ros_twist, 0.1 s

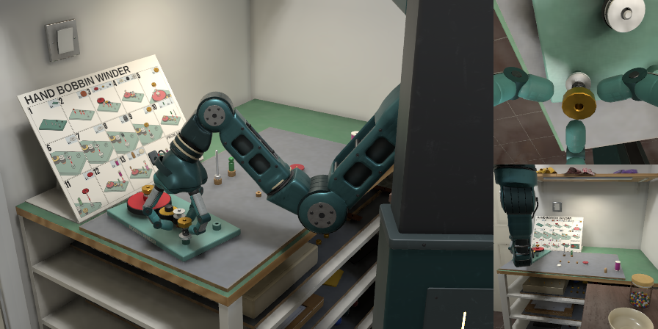R 103 459 61, 0 -1 -100, 23 -97 1, 41, tips 0 -29 136, 25 14 137, -25 15 136. Base. Camera -954 266 664, 91 6 -40, 6 -100 -2

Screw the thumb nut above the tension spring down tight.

twist: {linear: {x: -0.036, y: -0.106, z: 0.003}, angular: {x: -0.01, y: 0.01, z: 0.55}}
gripper: {position: 0.041}
thumb: {thumb_x: 0.000, thumb_y: 0.000, thumb_z: 0.000}
index: {index_x: 0.000, index_y: 0.000, index_z: 0.000}
middle: {middle_x: 0.000, middle_y: 0.000, middle_z: 0.000}
cmd_vel: {linear: {x: 0.000, y: 0.000}, angular: {z: 0.00}}
